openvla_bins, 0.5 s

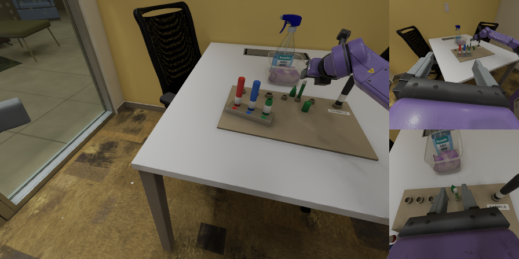R 406 -190 654, 16 -10 98, 98 13 -15, 36. L -227 -45 209, 61 -45 65, 76 55 -34, 94. Base. Camera 1125, 0 -76 -65

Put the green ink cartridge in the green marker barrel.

131 131 149 128 128 128 98 128 128 128 128 128 128 255 128 128 128
